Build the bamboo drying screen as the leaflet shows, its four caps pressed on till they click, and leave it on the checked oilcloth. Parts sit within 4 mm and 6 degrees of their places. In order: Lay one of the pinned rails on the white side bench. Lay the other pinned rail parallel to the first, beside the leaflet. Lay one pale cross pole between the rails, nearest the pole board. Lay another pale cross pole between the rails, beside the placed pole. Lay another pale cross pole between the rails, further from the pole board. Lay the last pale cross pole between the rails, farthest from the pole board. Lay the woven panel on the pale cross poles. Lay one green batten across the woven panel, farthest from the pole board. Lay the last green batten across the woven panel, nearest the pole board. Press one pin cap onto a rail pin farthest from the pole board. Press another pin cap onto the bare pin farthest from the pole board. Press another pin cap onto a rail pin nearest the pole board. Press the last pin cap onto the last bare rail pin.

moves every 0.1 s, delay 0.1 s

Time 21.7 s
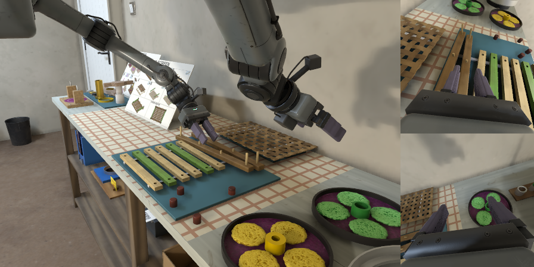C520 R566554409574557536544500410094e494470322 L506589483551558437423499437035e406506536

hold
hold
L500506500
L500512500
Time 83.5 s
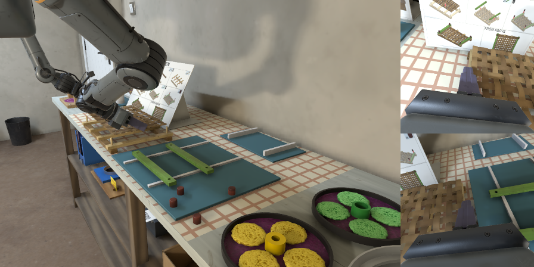C520 R447586508569557544555499417000e464519421 L395585585568557546556501417000e322475551

hold
hold
R497504502 L503505497
R498509501 L504510496
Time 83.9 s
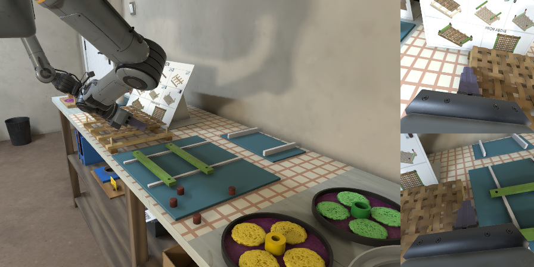C520 R447586508569557545555499417000e464519421 L395586585568557547556501417000e322475551

R498510501 L504511496
R498509501 L503510496
R497510502 L502511497
R497512502 L502513497
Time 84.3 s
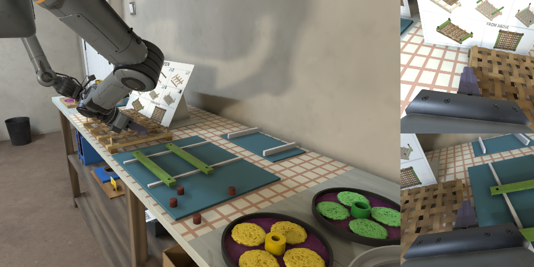C520 R447590508569557545555499417000e463520421 L395590585568557546556501417000e325479551

R497511502 L502512496e510510503
R497508502 L503509496e508507502
L504504498
R497500503 L502502497
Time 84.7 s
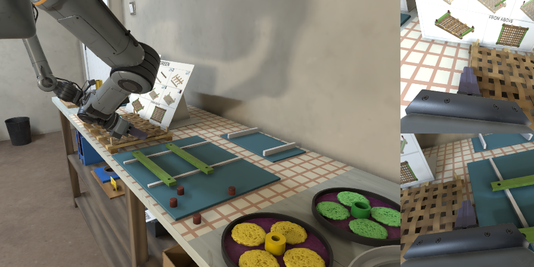C520 R447595508569557544555499417000e461521422 L395594585568557546556501417000e328483552

hold
hold
R499500499 L500501499
R501500496 L498501502
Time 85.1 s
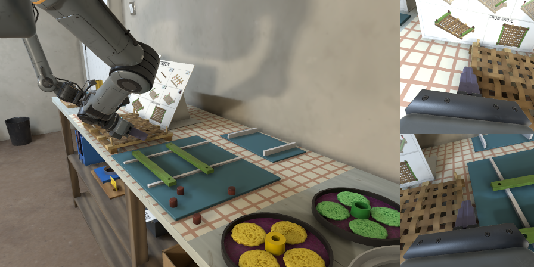C520 R447595508569557545555499417000e460521422 L395595586568557546556501417000e328483552

R503500494 L496501505
R504500493 L495501507
L496501505
R501500499
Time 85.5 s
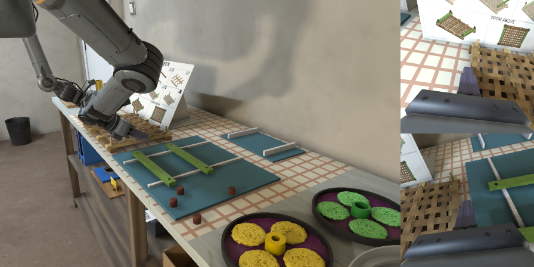C520 R448595506568557545556500417000e463521421 L394595587569557545555500417000e328483552

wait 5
R499500501
hold
hold
hold
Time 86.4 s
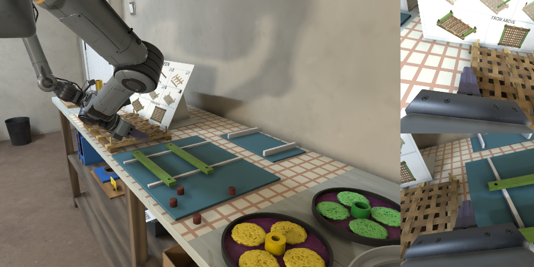C520 R448595506568557545556500417000e463521420 L394595587569557545555499417000e328483552

R501489498 L500492499
R505479495 L503483495500502500500
R518480486500501500500 L514485484500507500500
R530485476 L525494472500511501500
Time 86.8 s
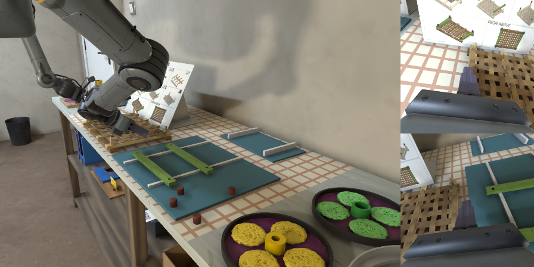C520 R450589504568558546556500417000e466520419 L395590586570557544553500415000e326480552

R539487468500502500500 L533499462500514501500
R542487467 L536500459500515500500
R541487467500501500500 L535500459500516500500
R540487467500502500500 L534500459500516501536
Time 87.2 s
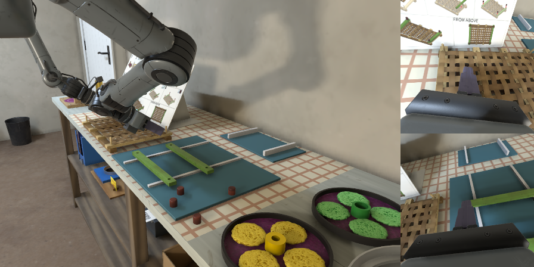C520 R466583491569558544554500416000e482514407 L409590569577558528534500406000e327480552

R540486467 L534500458500516501500
R541486467500502499500 L534500458500516500500
R542486466 L534500458500516500500e517508505
R541486466500502500500 L534500458500516501500
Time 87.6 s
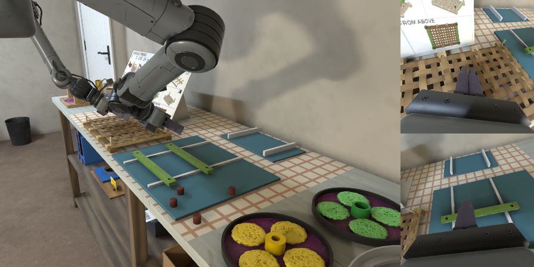C520 R484577476570557542552500415000e495505392 L425590551581558509511501401013e331483553

R541486466e517479458 L534500459500516501500
R541486467499501500500e514478457 L533501459500516501500
R541486466500502500500e511476458 L533500458500516501500
R542484467e508475459 L534500458500516501500
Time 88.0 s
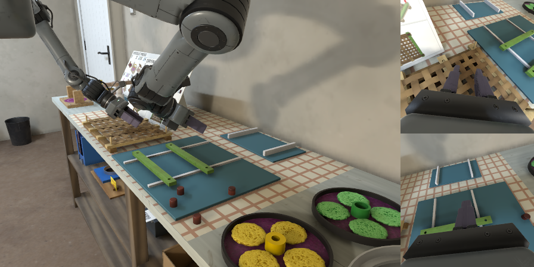C520 R502571461571558541550500413000e503495374 L439590533580559490486501401036e340487555

R541486466500502500500e505474459 L533500459500516500500
R540486466e501477459 L532500458500516500500
R540485467500501500500 L532500459500516501500
R540486467500501500500 L533500459500516501500
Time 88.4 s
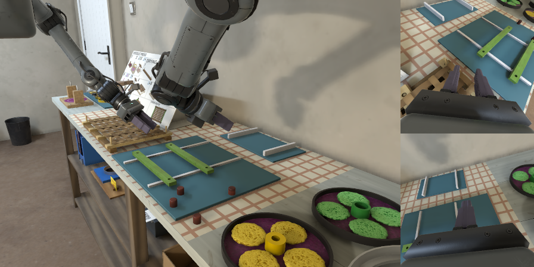C520 R520564447572558539548500412000e506484356 L454590514575560471463501407036e352492556

R541486467500502500500 L533500459500516501500
R541486466 L532500459500516501500
R541486466500501500500 L531500459500516501500e546507492
R541487466500502499500 L531500459501515501500e548504490
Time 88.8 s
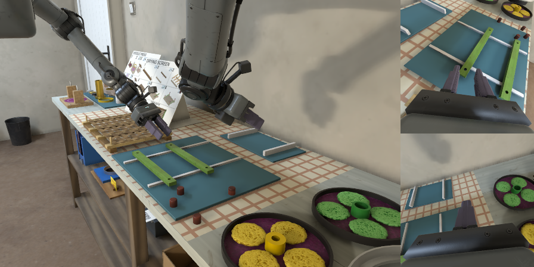C520 R538558432572558538546500411000e502477338 L468590496565561454441501419036e370497554

R542489466 L531500460501515501500
R541492467500501500500 L530500462500515501500
R537495469500501500500e491492484 L527499466500514500500
R531497473500501500500 L522500471500512500500
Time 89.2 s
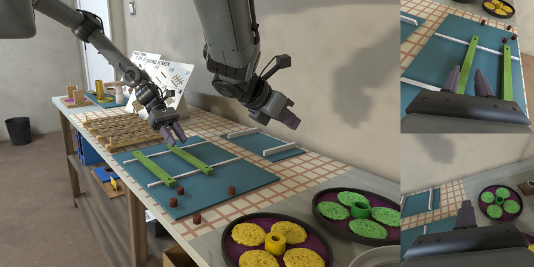C520 R556554417574557536544500410000e496472326 L482590479552562441424501435036e390499549

R523498481500501500500 L516500479500509501500
R516500487 L511500485500506501500
R508500494 L506500493
hold
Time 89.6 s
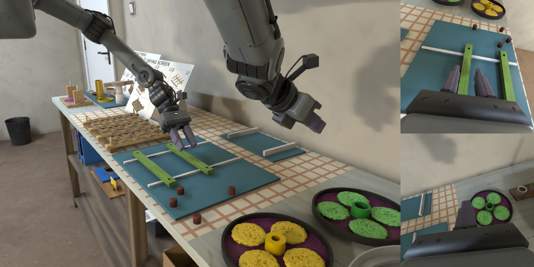C520 R565553409574557536543500410000e494471322 L488590470544562435417500444036e402500542

hold
hold
L501508500
L501516500
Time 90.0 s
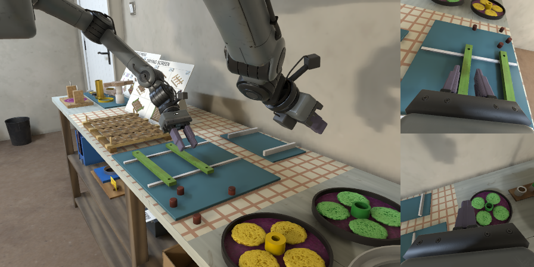C520 R565553409574557536543500410000e494471322 L489590470544562435417500444036e403500542

L500518499
R500500500 L500515499
L500509500
hold
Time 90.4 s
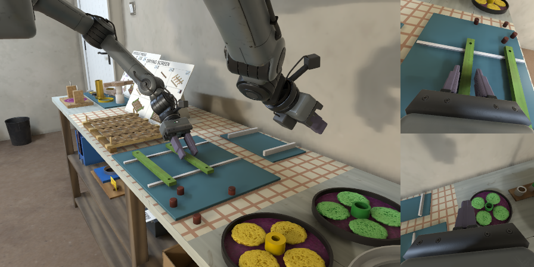C520 R565553409574557535543500410000e494471322 L489597470544562435417500444036e404504539

hold
L501500500500500500464
hold
L500500500
hold
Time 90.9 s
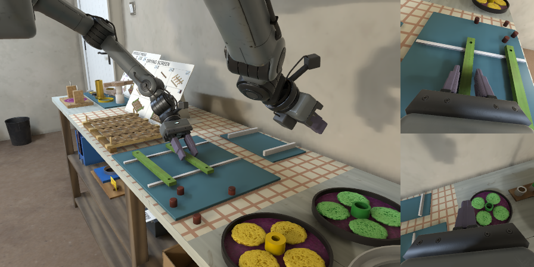C520 R565553409574557535543500410000e494471322 L489598470544562435417500444036e404504538

hold
hold
hold
hold
L499489501
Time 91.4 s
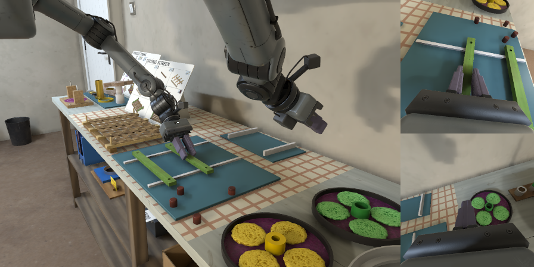C520 R565553409574557536543500410000e494471322 L489597470544562435417500444023e404504538

L497480505500498500500
L488482518500493500500
L477489530500488500500
L470492538500485500500
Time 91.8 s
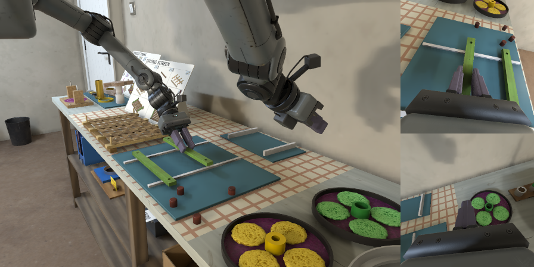C520 R566553409574557536543500410000e494471322 L487591473547562437420500440023e400501543

L468493541500484500500
L468494542500483500500e451490518
L468494542500483499500e452487515
L467495542500483499500
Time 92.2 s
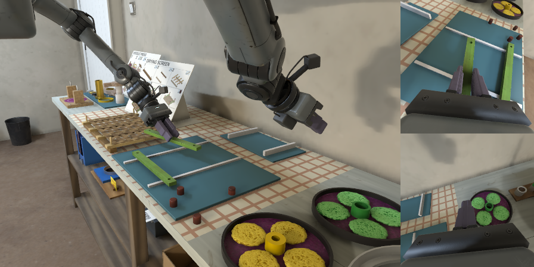C520 R565553409574557536543500410000e494470322 L473588491561562451437500423023e378497553

L467495543500483500500
L467495543500483500500
L468495543500483500500
L467495543500483500500
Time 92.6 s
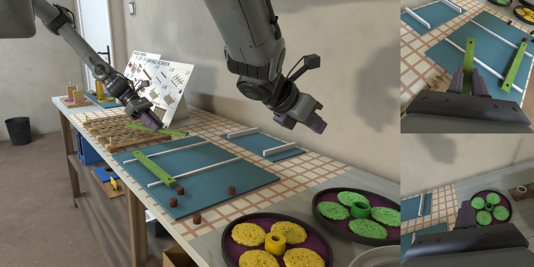C520 R565553409574557536543500410000e494470322 L458586510572562468459501409023e358492557

L466495543500483500500
L466496543500482500500
L466497544500482500500
L466497543500483499500
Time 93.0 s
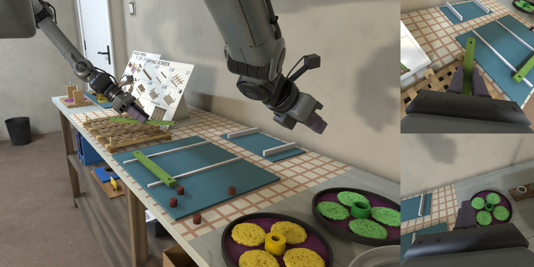C520 R565553409574557536543500410000e494470322 L443584529577562488484501401023e341485556

L466498544500483499500
L465499544500483500500
L465500544500483500500
L465501544500482500500
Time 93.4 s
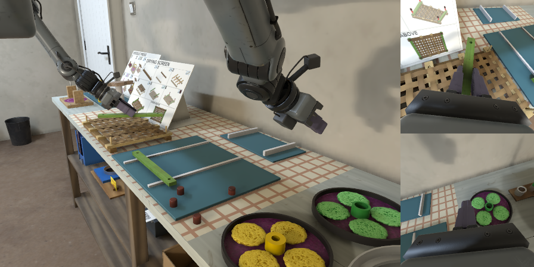C520 R565553409574557536543500410000e494470322 L428583548578562508510500401023e329479553

L465501544500482500500
L464502543500483500500
L465503541500484500500
L468503538501485500500
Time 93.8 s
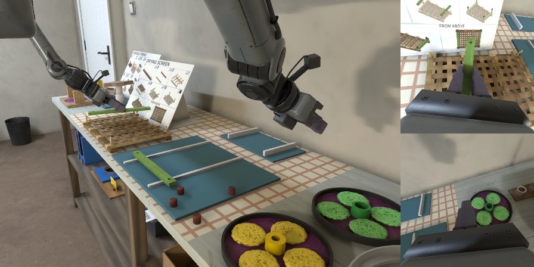C520 R565553409574557536543500410000e494470322 L412583567573562528536500407023e324475551

L473503532501487501500
L480502524500490501500
L486501517500493500500
L493501509
